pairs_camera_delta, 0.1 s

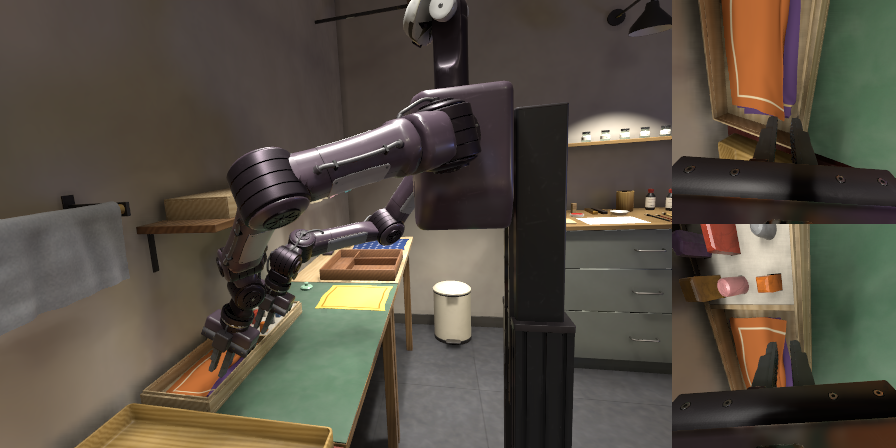R -206 283 1049, -36 89 27, 89 42 -17, 14. L -262 321 850, -36 89 27, 89 42 -17, 14. Base. Camera 519, -7 -98 -17

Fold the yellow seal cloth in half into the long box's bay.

R: position x=+19 y=-15 z=-8 rotation rx=+0.4 ry=-0.3 rz=+1.5 | L: position x=+19 y=-16 z=-8 rotation rx=+0.4 ry=-0.2 rz=+1.0 | base forward=+0 left=+0 turn_left=+0.0
